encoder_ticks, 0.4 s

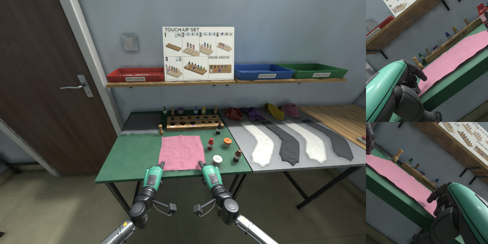R joints 7 34 -43 105 -56 -30 87, 502 -91 734, 63 15 -76, 74 18 65, 47, tips 15 5 124, 15 89 125, 6 44 74, -10 40 66, -21 39 60. L joints 3 30 -39 107 -57 -36 84, 496 104 736, 63 -8 -77, -77 7 -64, 46, tips 15 -5 124, 15 -89 125, 6 -44 75, -10 -40 66, -21 -39 59. Torso joints 230. Base. Head 0 28. Camera 154 0 1297, 81 0 -59, 0 -100 0
2131,2438,1562,3246,1409,1703,3033,47,15,5,124,15,89,125,6,44,74,-10,40,66,-21,39,60,2084,2393,1599,3267,1400,1633,3003,46,15,-5,124,15,-89,125,6,-44,75,-10,-40,66,-21,-39,59,230,0,0,2048,2049,2367

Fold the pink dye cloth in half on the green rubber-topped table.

2162,2462,1537,3267,1535,1670,2951,47,15,5,124,15,89,125,6,44,74,-10,41,66,-21,39,60,2100,2408,1589,3287,1497,1608,2931,46,15,-5,124,15,-88,125,6,-44,75,-10,-40,66,-21,-39,60,230,0,0,2048,2049,2367
